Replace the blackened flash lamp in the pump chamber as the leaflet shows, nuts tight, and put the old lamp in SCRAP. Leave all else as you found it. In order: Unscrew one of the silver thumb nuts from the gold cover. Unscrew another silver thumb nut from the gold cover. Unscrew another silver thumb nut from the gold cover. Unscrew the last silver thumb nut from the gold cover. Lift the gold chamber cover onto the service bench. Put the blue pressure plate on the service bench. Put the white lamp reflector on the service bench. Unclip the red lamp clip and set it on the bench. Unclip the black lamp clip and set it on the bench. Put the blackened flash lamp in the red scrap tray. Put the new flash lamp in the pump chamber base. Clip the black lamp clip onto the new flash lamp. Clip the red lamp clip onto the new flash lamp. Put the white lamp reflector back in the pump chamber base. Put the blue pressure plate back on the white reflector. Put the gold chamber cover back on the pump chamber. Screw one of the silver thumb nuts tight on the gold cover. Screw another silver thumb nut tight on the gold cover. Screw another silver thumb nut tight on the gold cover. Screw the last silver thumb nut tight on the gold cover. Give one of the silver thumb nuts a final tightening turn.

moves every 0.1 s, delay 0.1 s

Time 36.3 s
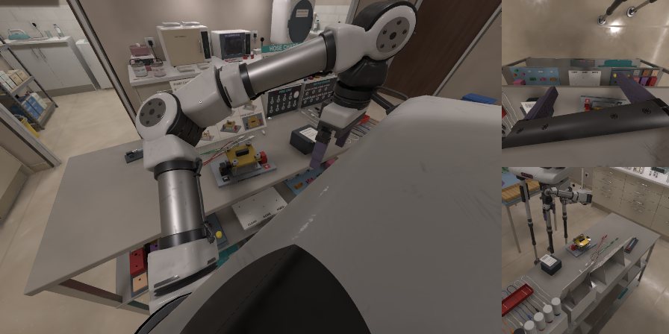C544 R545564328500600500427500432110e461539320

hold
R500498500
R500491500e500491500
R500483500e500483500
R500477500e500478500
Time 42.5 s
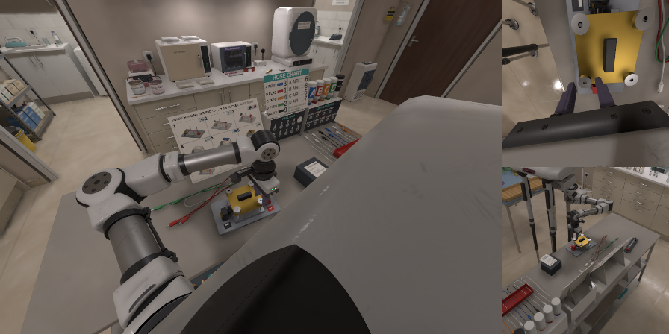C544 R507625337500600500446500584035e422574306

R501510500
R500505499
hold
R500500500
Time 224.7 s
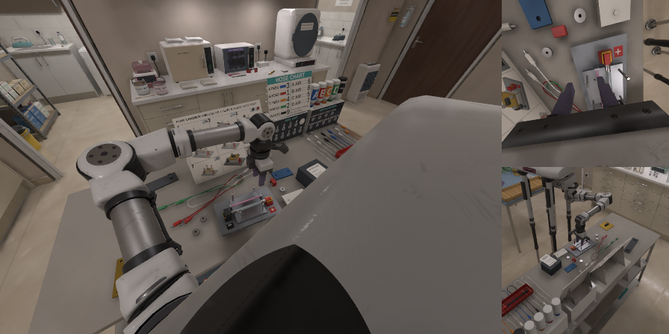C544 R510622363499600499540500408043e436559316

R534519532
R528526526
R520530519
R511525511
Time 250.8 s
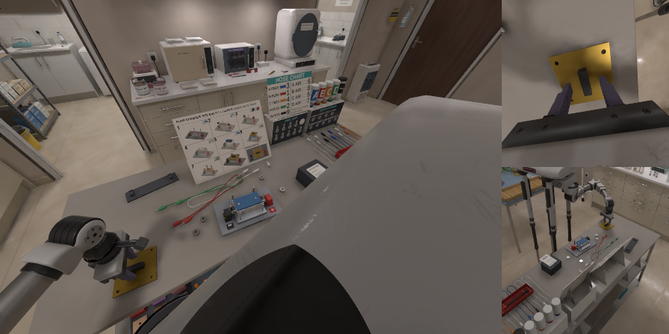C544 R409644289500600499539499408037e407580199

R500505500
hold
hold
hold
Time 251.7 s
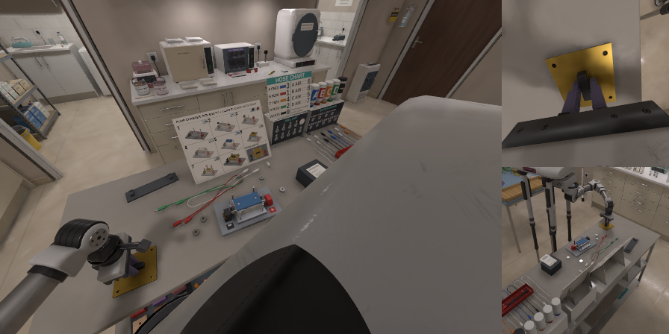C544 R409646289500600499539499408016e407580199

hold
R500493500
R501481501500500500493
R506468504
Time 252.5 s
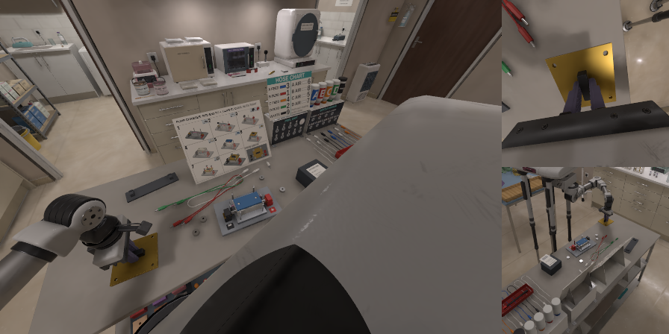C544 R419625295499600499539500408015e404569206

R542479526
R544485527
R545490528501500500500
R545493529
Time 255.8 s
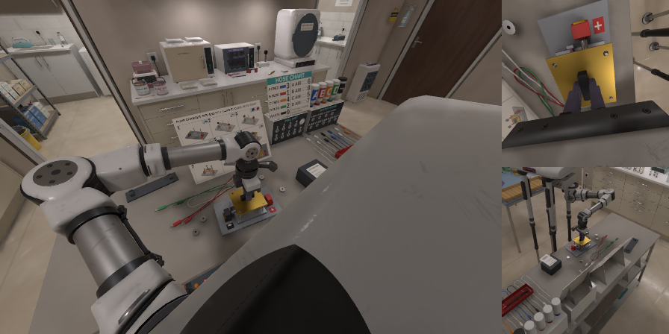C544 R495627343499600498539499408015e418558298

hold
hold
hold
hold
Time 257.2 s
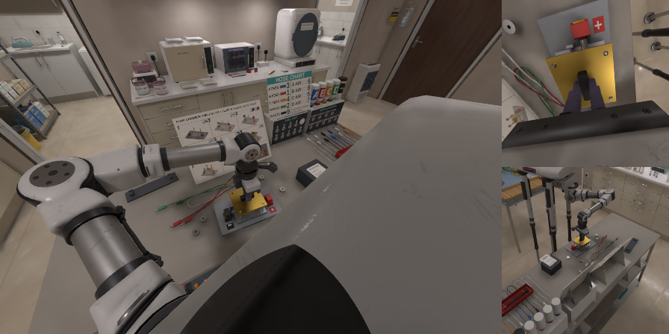C544 R495627342499600500539500408015e418557298

R501499501
hold
R500500502
R499500501
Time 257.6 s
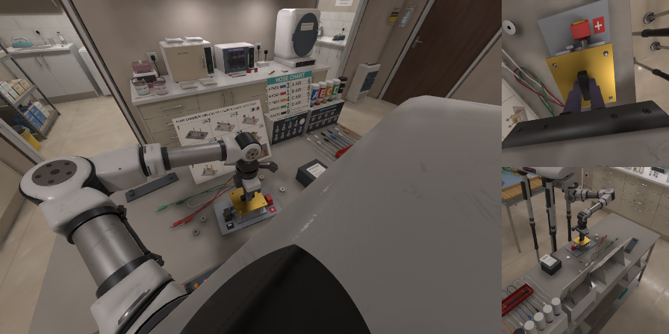C544 R495627343499600500539500408015e418558298

hold
hold
R500500499
R500502499
R500503499
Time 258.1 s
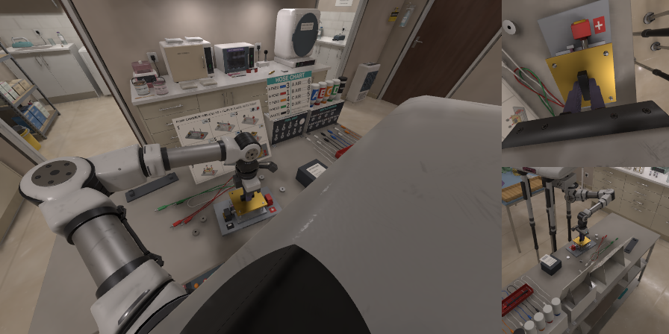C544 R495628343499600500539500408015e418558298

R500503500
R500503500
hold
hold
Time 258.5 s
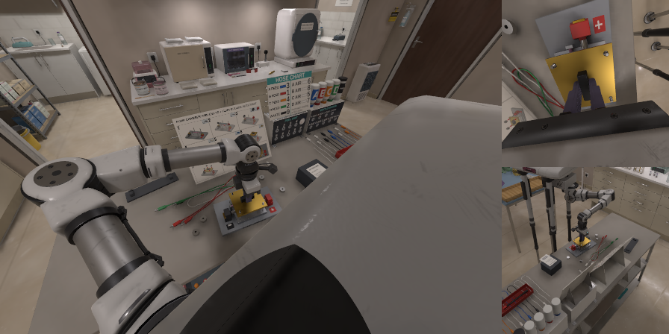C544 R495629343499600500539500408015e418558298

R500499500
hold
hold
hold
R500500500500500500520
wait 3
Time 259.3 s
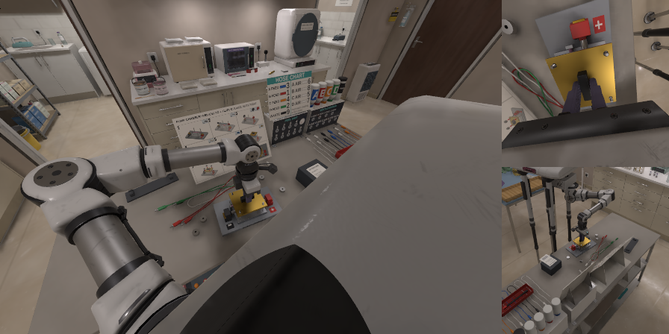C544 R495629343499600500539500408035e418558298

R500499500
R500490500
R499480500500497500500
R492479498500489500500
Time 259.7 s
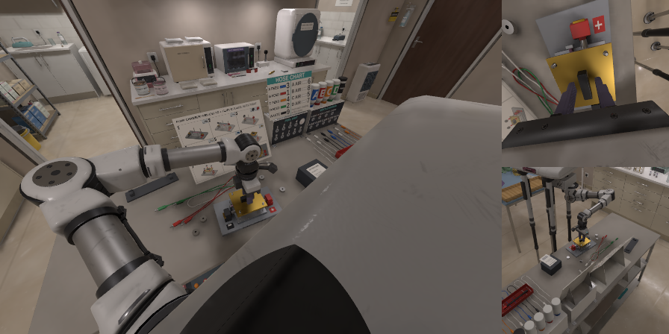C544 R495626343499600500540500408035e418556297

R482484495500481500500
R467492490500473500500
R454500487500467500500
R449505485500464500500
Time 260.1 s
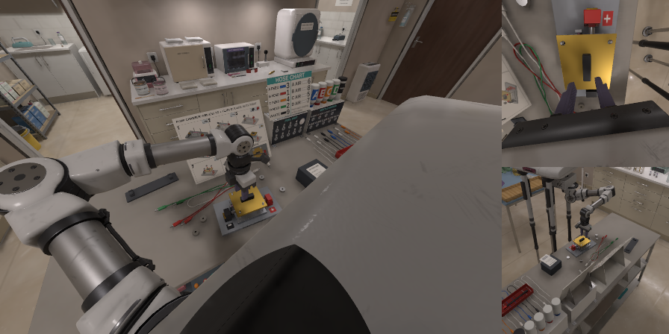C544 R485620340499600500567501426035e411552284

R448509485500463500500
R450516485500464500500
R454523486500464500500
R465530489500467500500
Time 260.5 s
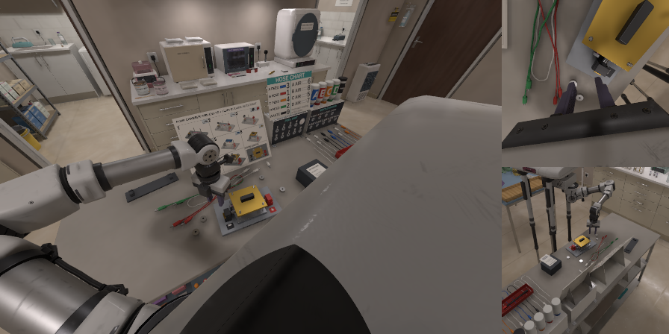C544 R463626333500600500596500472035e403552265

R476533493500471500500
R488527497500480501500
R496517499500488501500
R500508499
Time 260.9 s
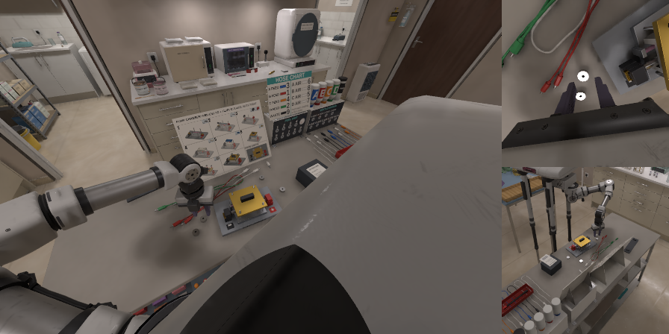C544 R454639331499600499599501511035e401556262

R500502500500498500500
hold
R500500500
hold
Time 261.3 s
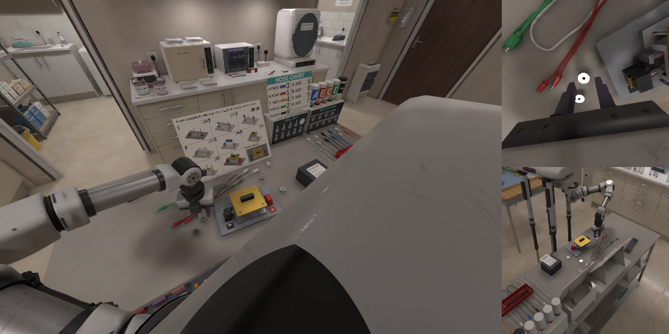C544 R454639330499600499599501513035e401556262

hold
R498507501
R497514501
R498517501
R499515501
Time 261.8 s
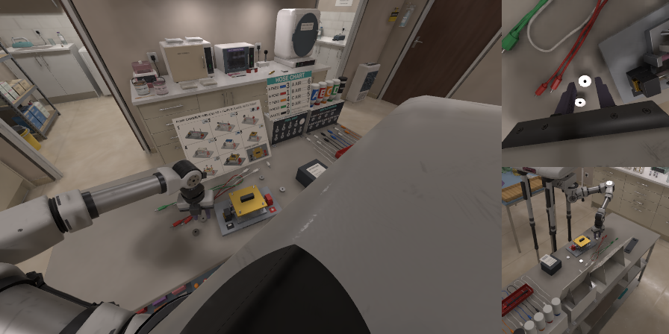C544 R453644331499600499599501513035e401559263

R500512500
R500509500
R500505500
hold
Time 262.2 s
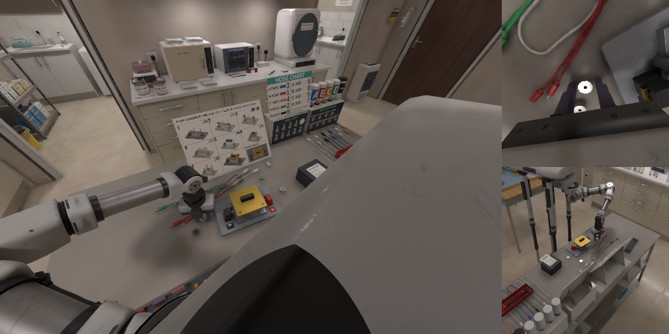C544 R453648331499600499599501513035e400561264

hold
R500499500501501500482
hold
R500500500500500500500
hold
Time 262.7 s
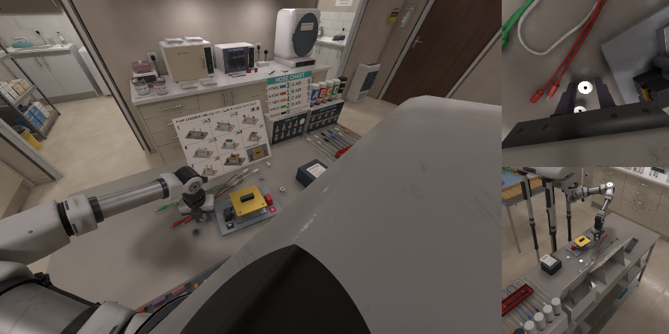C544 R453648331499600500599501512035e400561263

hold
hold
R500498500500499500500
R500489500500492500500
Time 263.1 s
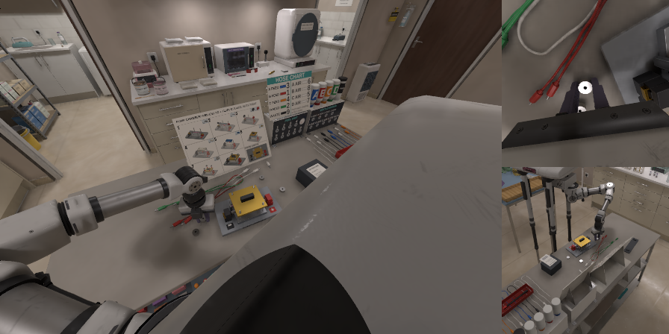C544 R453648331499600500599501513023e400561263

R501477500500483500500
R503464502500470500500
R506455504500458500500
R513454508500453500500e508476505
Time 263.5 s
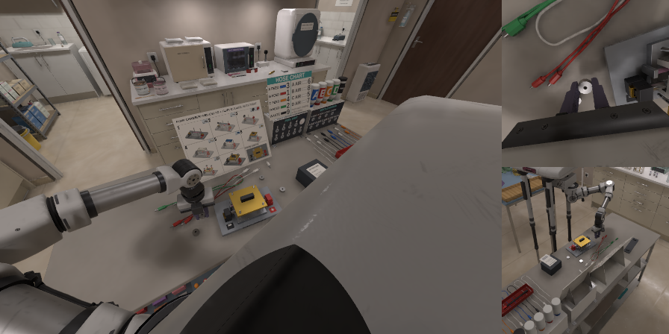C544 R454636332499600500589501545023e402552262

R520459513500452500500e507489515
R529471519500452500500e507501528
R536483523500452499500e512503539
R540493525501454500500e518495542
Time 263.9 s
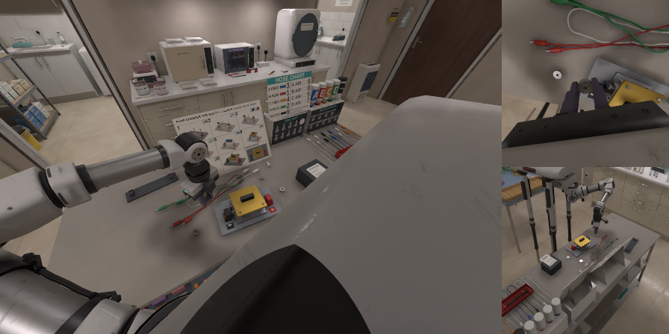C544 R466620339499600499529501596023e406550273

R539498523501456500500
R532503519500462500500
R522507514500470499500
R511511507501481499500
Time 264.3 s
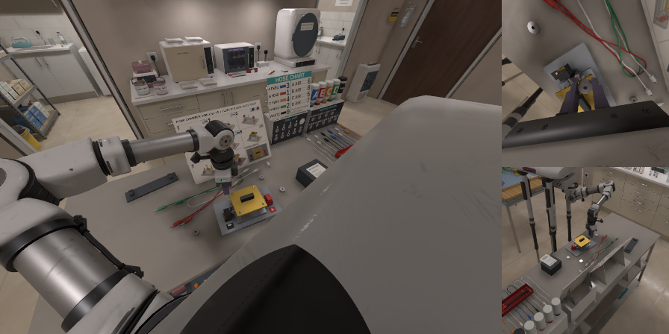C544 R480621348499600499473501596023e415546288

R503514502501490500500
R500510500
hold
hold
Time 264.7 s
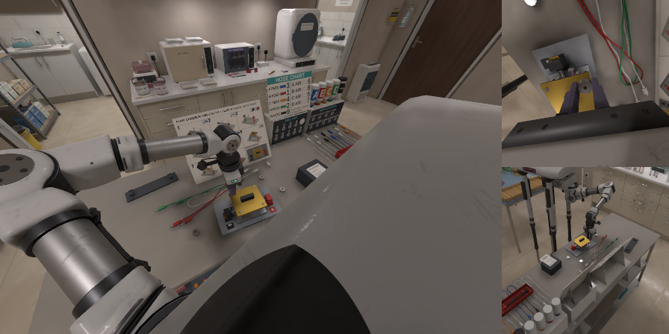C544 R481625348499600500464500593023e415547289

hold
R500501500
R501503500
R502505500
R501506499
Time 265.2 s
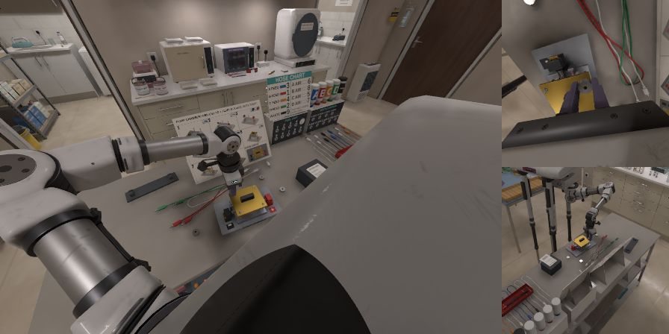C544 R481626348499600500464500593023e416547290

R500506499
R499508499
R500499500
hold
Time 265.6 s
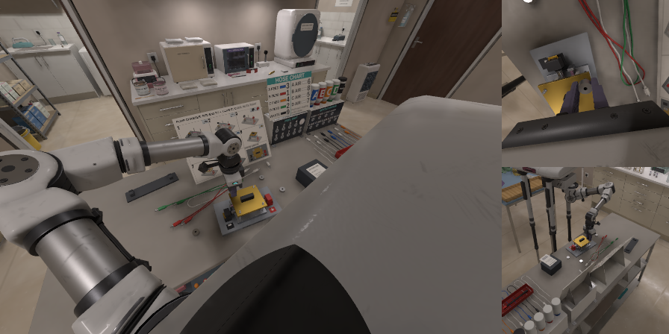C544 R481626348499600500464499593022e416547290

hold
hold
hold
hold
R499498500
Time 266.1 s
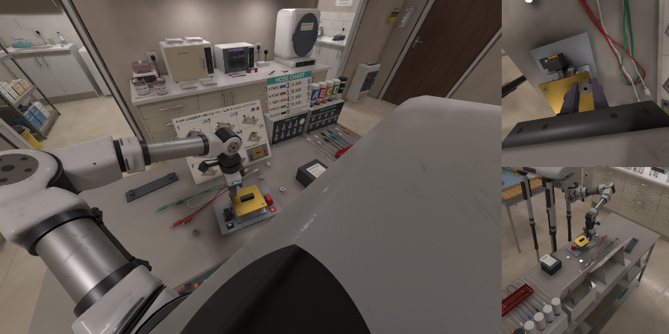C544 R481626348499600500464500593022e416547290

R499496500
hold
R500498500
hold
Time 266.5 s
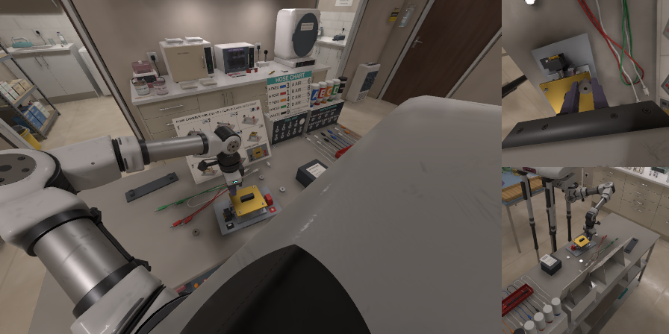C544 R481625348499600500464500593022e416547289

R500500500
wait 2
R500501500
R500503500
R500505500
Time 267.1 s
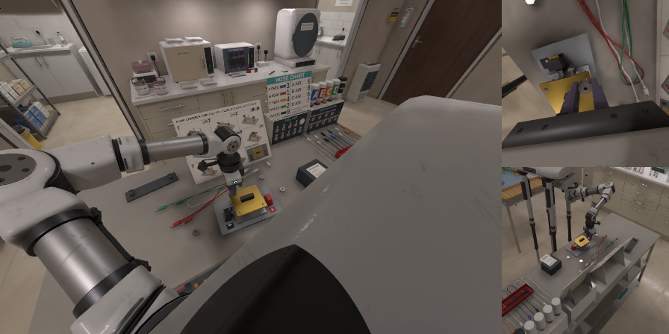C544 R481626348499600500464500593022e416547289

R500506500
R500506500
R500506500
R500505500
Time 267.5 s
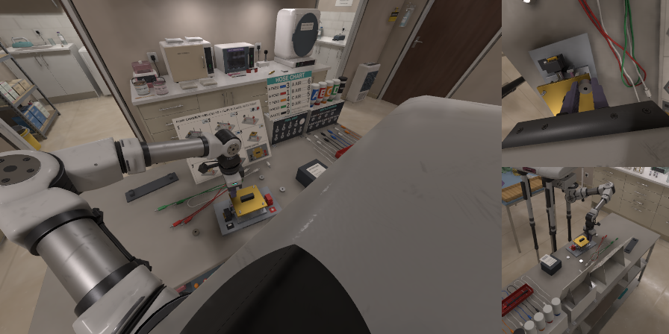C544 R481628348499600500464499593022e416548290

hold
hold
R501499499
R501496499
R501492499
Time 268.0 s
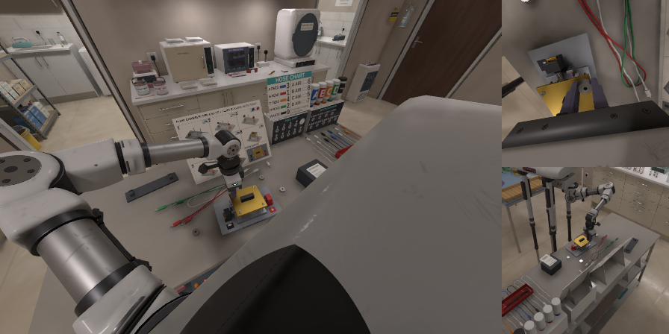C544 R481628348499600500464500593022e416548289

R501489499
hold
hold
R499500501
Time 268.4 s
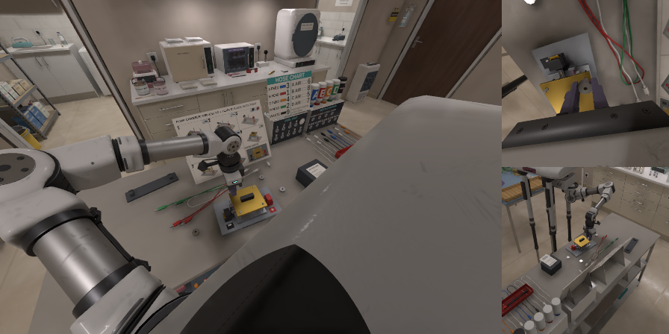C544 R481625348499600500464500593022e416546289

hold
R500500500
R500502500
R500504501
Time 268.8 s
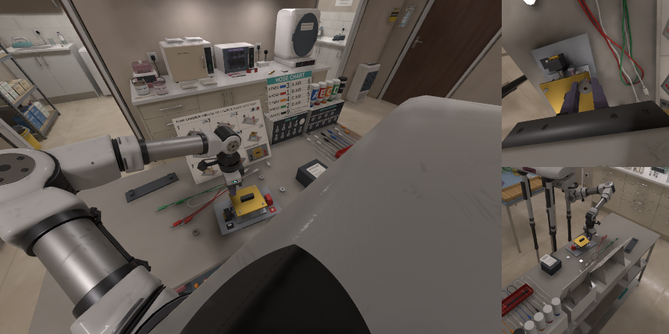C544 R481625348499600500464500593022e416547289

R500505501
R500506500
R500506500
R500505500
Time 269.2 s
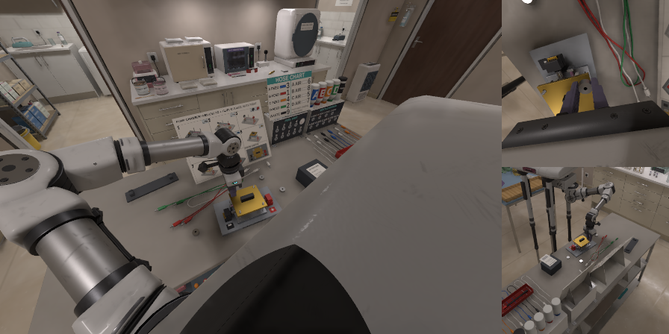C544 R481628348499600500464500593022e416548290

hold
hold
R500500500
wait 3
R500500500500500500510
R500500500500500500508
hold
hold
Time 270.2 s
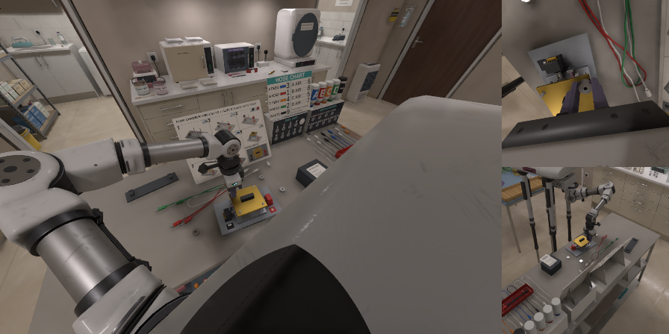C544 R481628348499600500464500593022e415548290

hold
hold
hold
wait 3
R500500500500500500487
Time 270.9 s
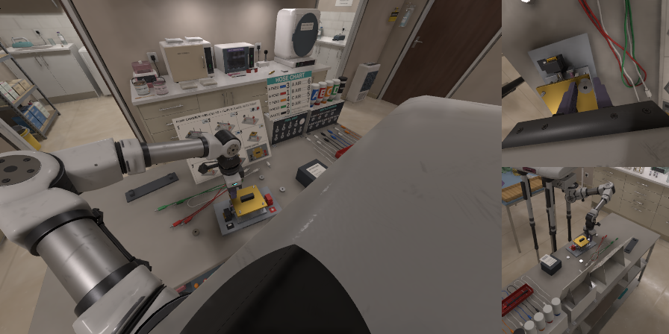C544 R481628348499600500464500593024e415548290

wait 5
R500501500
R500502500
R500504500
hold
hold
R500504500499521500500
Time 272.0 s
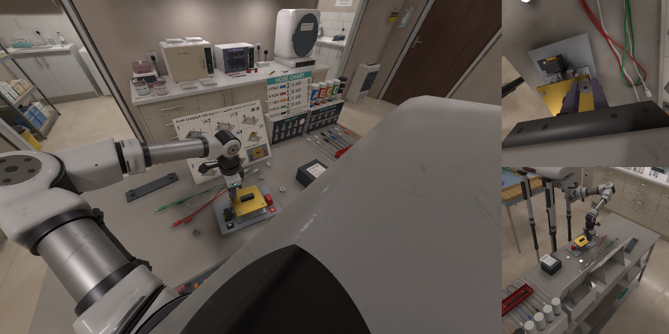C544 R481628349499600500464500593022e415548290

R500504500499543500500
R500504500500554500500
R500504501500558500500
R500504501499560500500
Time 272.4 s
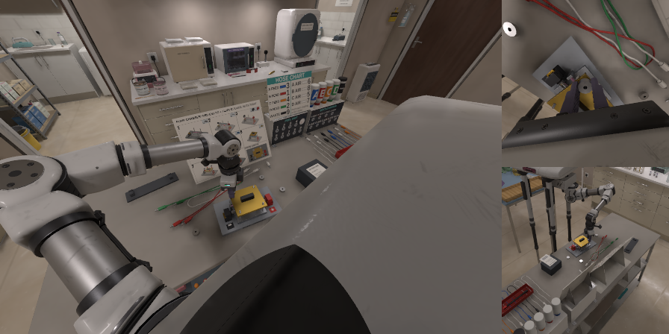C544 R481628348499600500526500597022e414552290

R500504501500560500500e496517502
R500504501500560500500e496516501
R501504501500560500500e497514501
R501504501500561500500e497514501
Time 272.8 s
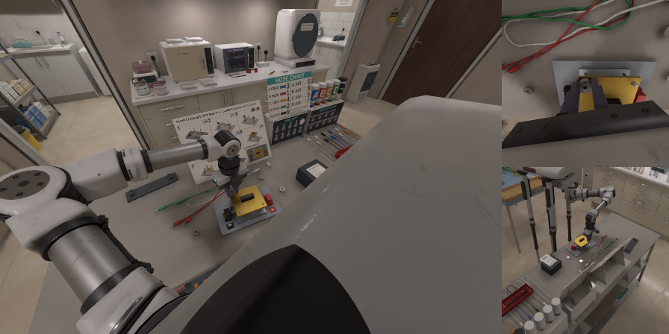C544 R481628348499600500591501541022e412558291

R501503501499561500500e498513502
R501503501499560500500
R501503501500560500500
R501503501500561500500
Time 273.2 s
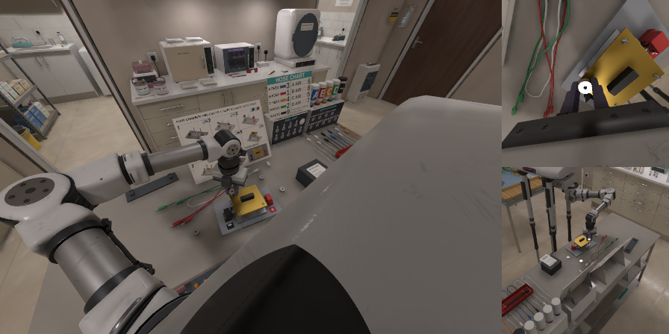C544 R481628348499600500589501454022e412562291

R501503501499561500500
R502503501499560500500
R502503501500560500500
R502503501500561499500e499513501
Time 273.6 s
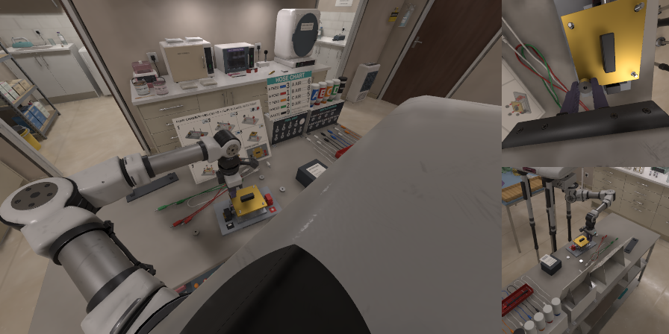C544 R480628348499600500509500400022e411565291

R502503501499561499500
R502503501499561500500
R502503501500561500500
R502503500500560500500
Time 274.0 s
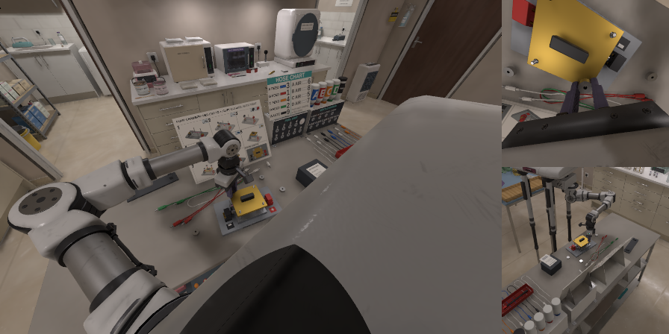C544 R481628348499600500435499424022e411568291

R502503500499560500500
R502503500499561500500
R501503500499561500500e500509501
R501503500499561500500
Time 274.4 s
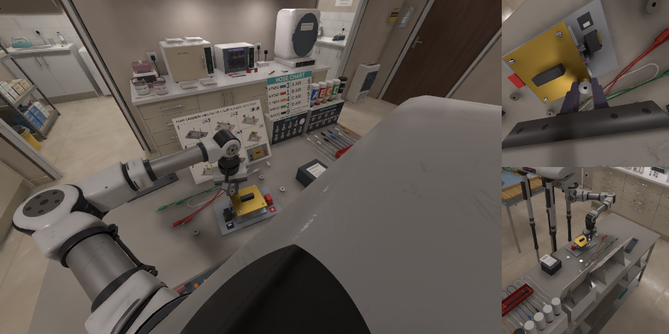C544 R481628348499600500400499503022e411571291

R501503500499556500500
R501503500500535500500
R501503500500513500500
R501503500500503500500
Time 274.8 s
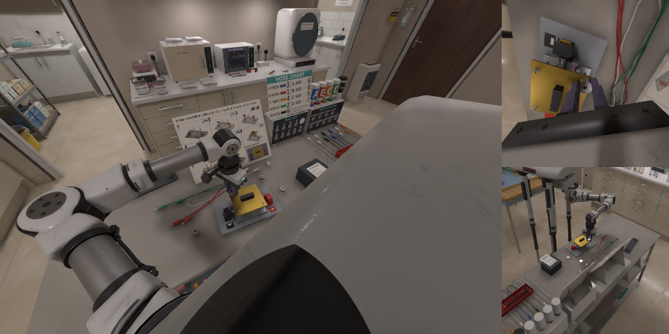C544 R481628348499600500422500562022e411571292

hold
R500500500500500500500
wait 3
R500502500500500500510
R501503500500497500508
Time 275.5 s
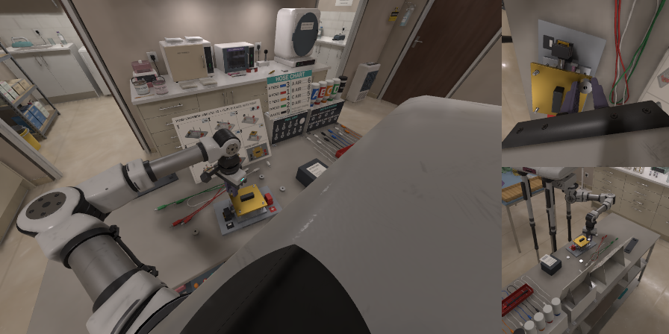C544 R481628348499600500422500563022e411571291

R501503500500487500500
R500502500500475500500
R500500500500459500500
R500500500501447500500
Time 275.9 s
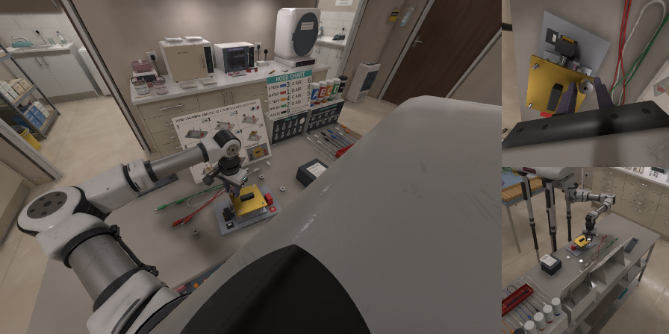C544 R481629348499600499405499530030e411570291

R500500500501442500500
R499499500500440499500
R500499500500440499500
R500500501500440500500
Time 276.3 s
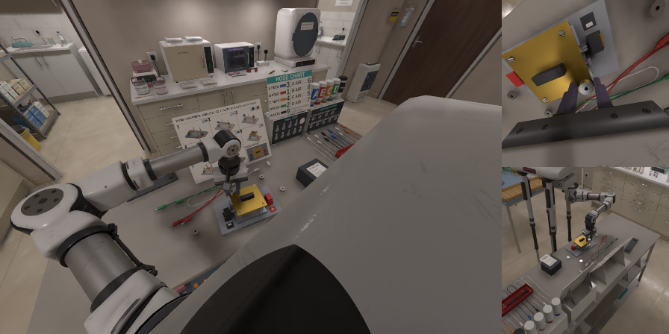C544 R481628348500600500411500455030e411567291

R500500500500440500500
R500500500500441500500
R500499500501441500500
R500499500501440500500
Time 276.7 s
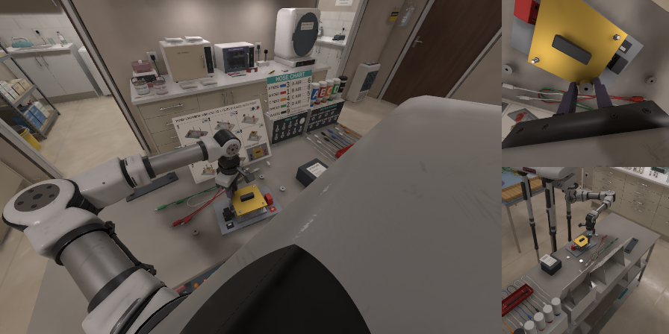C544 R481628348499600500490500400030e412564291

R500500500500440499500
R500500500500440499500
R500500500500440500500
R500500500501441500500e501493499
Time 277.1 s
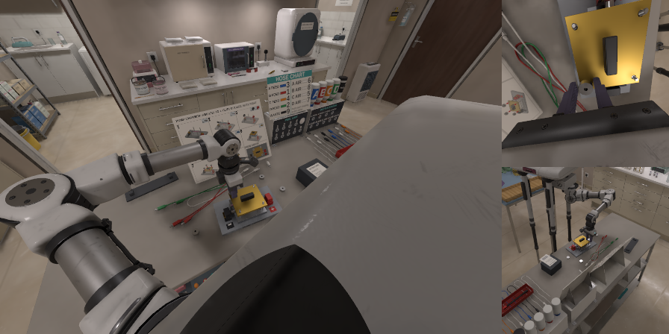C544 R481628348500600499564500423030e412559291

R500499500501441500500
R500500500500440500500
R500500500500440500500
R500499500500440500500
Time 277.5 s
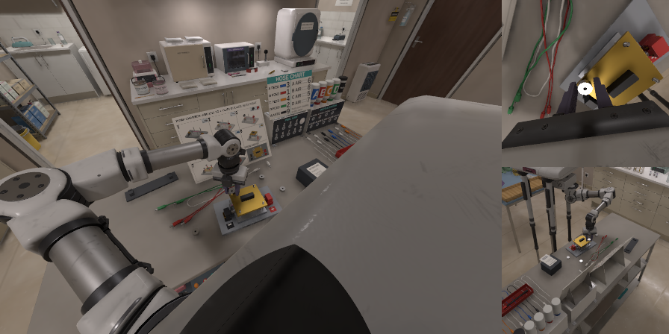C544 R481628348499600500600501502030e413555291

R500499500500440500500
R500500500500445500500
R500500500501466500500
R500500500501487500500
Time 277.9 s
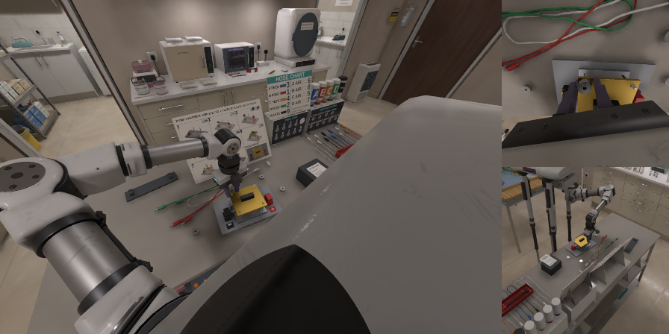C544 R481628348499600500565501576030e415550290

R500500499500498500500
hold
R500500500500501500487
hold
